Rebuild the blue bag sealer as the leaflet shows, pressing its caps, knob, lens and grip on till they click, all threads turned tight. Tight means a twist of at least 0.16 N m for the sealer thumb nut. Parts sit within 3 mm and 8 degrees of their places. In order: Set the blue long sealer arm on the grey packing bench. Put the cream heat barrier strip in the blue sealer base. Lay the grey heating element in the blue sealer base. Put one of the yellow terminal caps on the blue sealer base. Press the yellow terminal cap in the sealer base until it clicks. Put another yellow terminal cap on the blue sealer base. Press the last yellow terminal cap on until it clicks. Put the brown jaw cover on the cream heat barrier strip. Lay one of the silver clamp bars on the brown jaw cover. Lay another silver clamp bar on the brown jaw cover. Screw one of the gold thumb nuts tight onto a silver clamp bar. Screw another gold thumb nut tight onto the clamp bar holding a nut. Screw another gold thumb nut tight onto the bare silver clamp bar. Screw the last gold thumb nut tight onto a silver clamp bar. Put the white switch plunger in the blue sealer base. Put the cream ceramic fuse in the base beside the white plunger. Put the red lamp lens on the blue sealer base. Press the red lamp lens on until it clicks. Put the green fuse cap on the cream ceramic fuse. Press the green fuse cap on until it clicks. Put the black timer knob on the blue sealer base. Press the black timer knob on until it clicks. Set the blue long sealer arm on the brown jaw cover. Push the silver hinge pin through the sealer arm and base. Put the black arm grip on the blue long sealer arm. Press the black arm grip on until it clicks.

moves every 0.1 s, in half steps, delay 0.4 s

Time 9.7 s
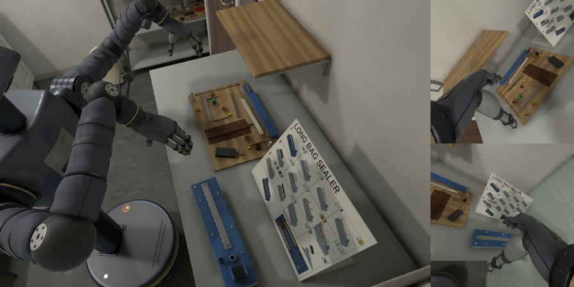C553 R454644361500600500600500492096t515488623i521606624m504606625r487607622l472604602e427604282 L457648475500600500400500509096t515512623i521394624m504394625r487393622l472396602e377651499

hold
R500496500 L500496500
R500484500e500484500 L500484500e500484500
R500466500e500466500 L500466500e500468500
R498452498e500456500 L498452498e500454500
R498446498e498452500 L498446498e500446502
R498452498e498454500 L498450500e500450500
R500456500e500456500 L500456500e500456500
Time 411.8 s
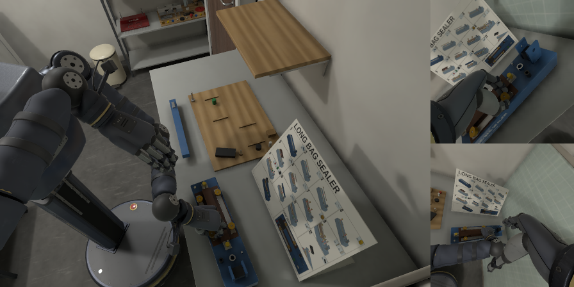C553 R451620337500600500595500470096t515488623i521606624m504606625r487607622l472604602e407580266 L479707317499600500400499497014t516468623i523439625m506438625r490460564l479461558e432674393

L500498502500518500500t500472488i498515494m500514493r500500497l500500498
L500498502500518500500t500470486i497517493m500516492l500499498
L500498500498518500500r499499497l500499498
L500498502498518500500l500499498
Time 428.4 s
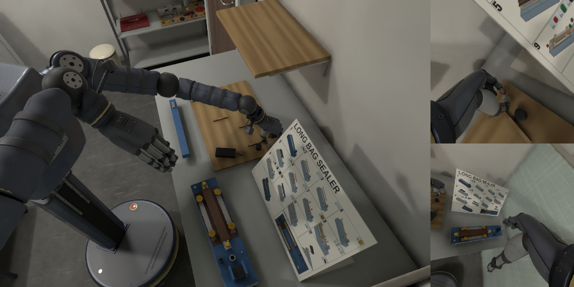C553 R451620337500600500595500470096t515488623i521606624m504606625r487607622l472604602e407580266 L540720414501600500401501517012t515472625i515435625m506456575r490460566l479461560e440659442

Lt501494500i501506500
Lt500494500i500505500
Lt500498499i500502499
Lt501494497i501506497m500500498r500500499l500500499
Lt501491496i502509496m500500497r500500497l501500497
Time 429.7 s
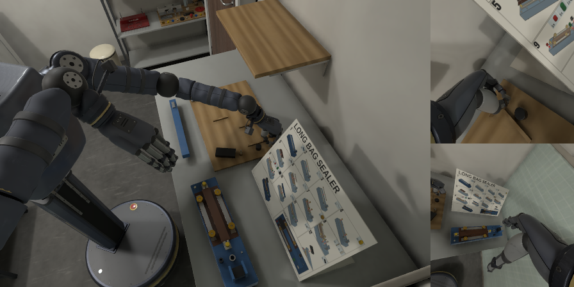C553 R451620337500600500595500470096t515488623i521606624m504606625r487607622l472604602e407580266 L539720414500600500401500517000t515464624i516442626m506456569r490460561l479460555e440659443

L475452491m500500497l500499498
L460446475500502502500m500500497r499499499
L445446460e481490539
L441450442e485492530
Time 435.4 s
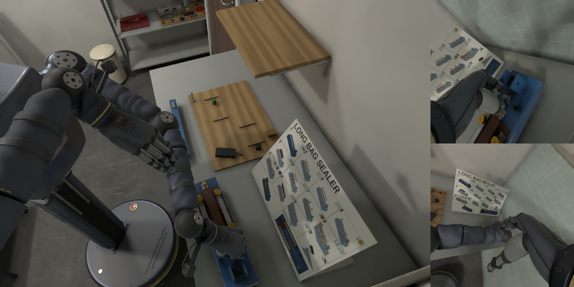C553 R451620337500600500595500470096t515488623i521606624m504606625r487607622l472604602e407580266 L495704299502600500402502517006t515468624i516440625m506455562r490458556l478458551e447648382

L518494590m500500505l501500504e524502589
L518508606500500502500m500499504r500500504l501500502e515516603
L517512610m500500502r500500502l500500502e504522605
L515516610m500500502r500500502e498514604
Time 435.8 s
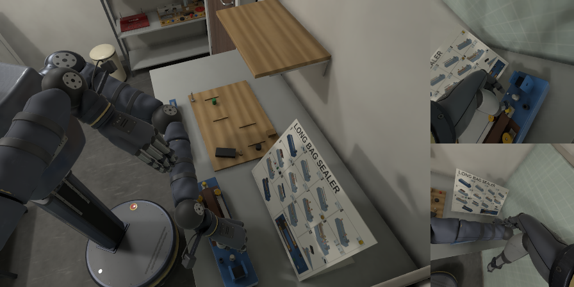C553 R450620337500600500595500470096t515488623i521606624m504606625r487607622l472604602e407580266 L497698306501600500402501517009t515470624i515436625m506456567r490459560l478460554e451645390

L514516607m500500502r500500502l500500502e497504602
L513516609m500500502e491500600
L513516609e485498599
L513514611m500500501l501501501e479494596
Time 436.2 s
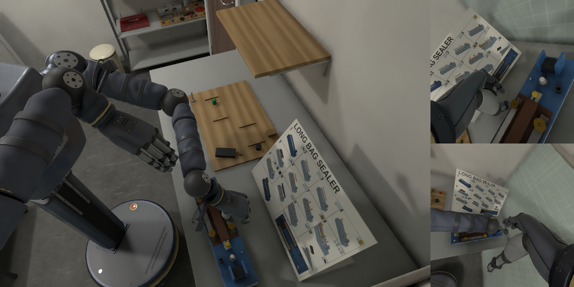C553 R451620337500600500595500470096t515488623i521606624m504606625r487607622l472604602e407580266 L501700329501600500402501517009t515470624i515436625m507456572r490460565l478460558e453649412

L511514611e476490593
L511512611
L509510608
L509508608
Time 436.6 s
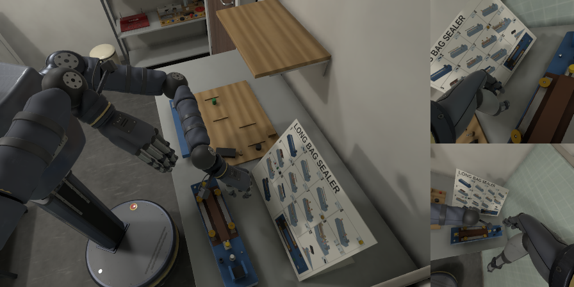C553 R451620337500600500595500470096t515488623i521606624m504606625r487607622l472604602e407580266 L504704353501600500402501517009t515470624i515436625m507456573r490460566l479461559e450648433

L509510610
L507512610
L508512604e464472562
L507514590
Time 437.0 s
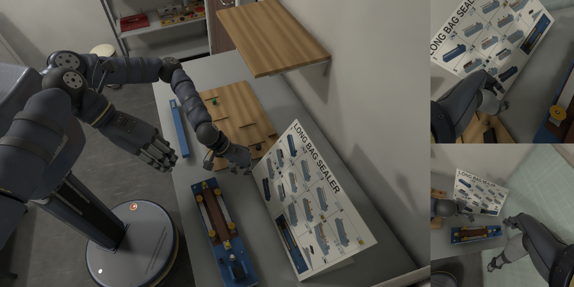C553 R451620337500600500595500470096t515488623i521606624m504606625r487607622l472604602e407580266 L506706376501600500402501517009t515470624i515436625m507456574r490460566l479461560e443645452

L505516571
L501522545
L501520525
L500514510
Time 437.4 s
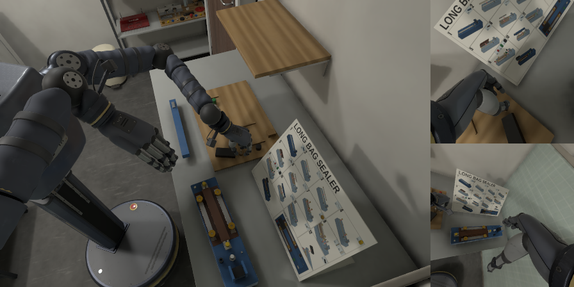C553 R451620337500600500595500470096t515488623i521606624m504606625r487607622l472604602e407580266 L508709398501600500402501518009t515470624i515436625m507456574r490460566l479461560e435640465

L501506504
hold
hold
hold
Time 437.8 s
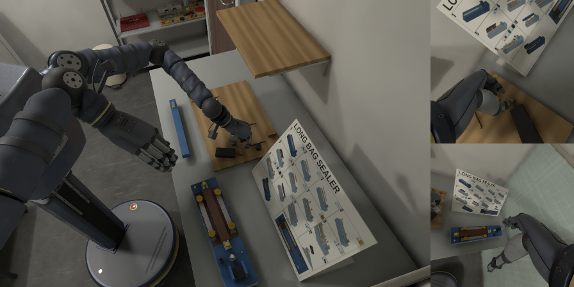C553 R451620337500600500595500470096t515488623i521606624m504606625r487607622l472604602e407580266 L508712405500600500402500518009t515470624i515436625m507456574r490460566l479461560e433640468

hold
L498506498500500502500t500498500i500501500
L498514498t500499500
L500524500
L500528500500498500500t500501500
L500522500
